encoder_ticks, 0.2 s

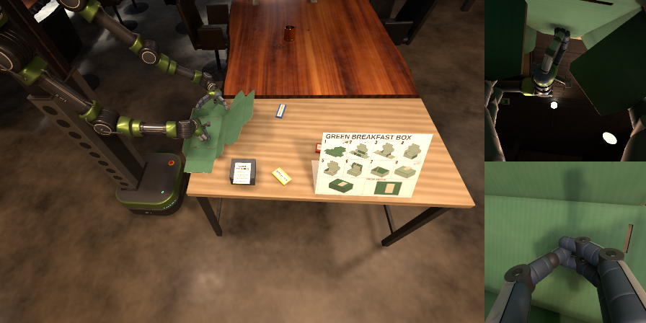R joints -6 15 66 55 -75 66, 598 -46 817, 29 25 -92, 21 -96 -19, 0, tips 0 -1 143, 12 1 144, -12 -1 141. L joints 13 29 27 101 -64 143, 614 104 889, 0 -99 -10, 100 0 -4, 126, tips 0 85 139, 12 -84 141, -12 -84 141. Torso joints 707. Base. Camera 938 -889 1817, -11 56 -82, 99 8 -7
1976,2223,2802,2675,1198,2803,0,0,-1,143,12,1,144,-12,-1,141,2194,2373,2361,3194,1319,3674,126,0,85,139,12,-84,141,-12,-84,141,707,0,0,2048

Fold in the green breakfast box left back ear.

1974,2222,2783,2675,1207,2794,0,0,12,136,12,-8,140,-12,-7,140,2194,2362,2374,3197,1317,3671,126,0,74,145,12,-72,147,-12,-70,147,706,0,0,2048
